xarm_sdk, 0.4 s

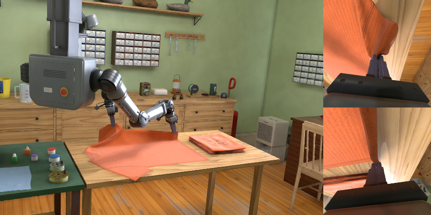R 652 -478 70, 22 -26 -94, 75 66 -1, 3. L 385 -123 135, 6 -20 -98, 89 45 -4, 6. Base. Camera -1517 -968 692, 94 26 -20, 28 -96 7
right.set_servo_cartesian([652.3, -478.1, 70.1, -179.7, 19.7, 131.6])
right.set_gripper_position(29)
left.set_servo_cartesian([384.7, -123.1, 135.1, -177.7, 11.5, 117.0])
left.set_gripper_position(51)
base.move(0.0, 0.0, 0.0)

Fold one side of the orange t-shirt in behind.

right.set_servo_cartesian([636.0, -493.1, 76.6, -179.6, 19.7, 131.6])
right.set_gripper_position(13)
left.set_servo_cartesian([344.5, -157.8, 147.4, -175.9, 14.6, 122.2])
left.set_gripper_position(64)
